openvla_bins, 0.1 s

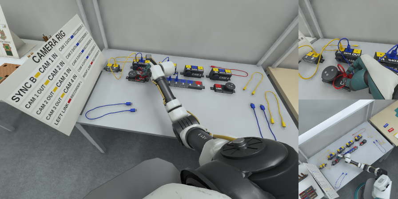R -39 -165 835, -66 38 65, 15 -78 61, 1, tips 15 35 124, 16 57 126, 7 45 63, -10 43 56, -22 42 51. Base. Head -29 50. Camera 1403, 3 -60 -80

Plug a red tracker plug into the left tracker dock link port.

128 131 126 128 128 128 1 128 128 128 128 128 128 128 128 128 128 128 128 128 128 128 128 128 128 128 128
